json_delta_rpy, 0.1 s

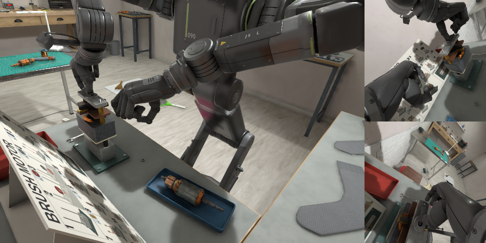R 442 -119 1020, 0 0 -100, -11 -99 0, 7, tips 17 31 106, 18 63 108, 6 44 74, -10 40 66, -21 39 60. L 438 102 1018, 25 -18 -95, -77 55 -31, 10, tips 17 -29 106, 18 -65 108, 6 -43 74, -10 -40 66, -21 -39 59. Base. Camera 694 490 1303, -64 -56 -52, -69 72 6

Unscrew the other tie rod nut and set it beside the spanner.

{"right": {"grip": 0.00}, "left": {"grip": 0.11}}
